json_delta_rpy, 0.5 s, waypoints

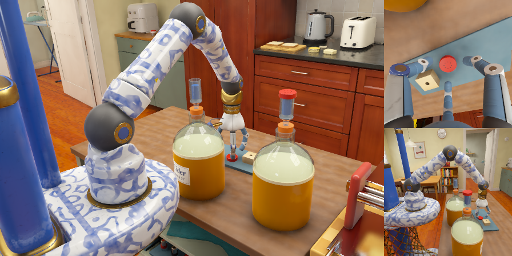R 553 110 870, -1 0 -100, 64 77 -1, 68, tips 0 -42 147, 36 21 147, -36 21 147. Base. Camera -231 -695 1467, 55 73 -41, 78 -62 -6

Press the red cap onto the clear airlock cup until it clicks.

{"arm": {"position": {"x": 0.2, "y": 0.0, "z": -12.8}, "rotation": {"roll": 0.1, "pitch": -0.2, "yaw": 0.1}, "grip": 0.40, "thumb": {"thumb_x": 0.0, "thumb_y": 5.0, "thumb_z": 0.0}, "index": {"index_x": -5.0, "index_y": -2.0, "index_z": 0.0}, "middle": {"middle_x": 5.0, "middle_y": -3.0, "middle_z": 0.0}}}
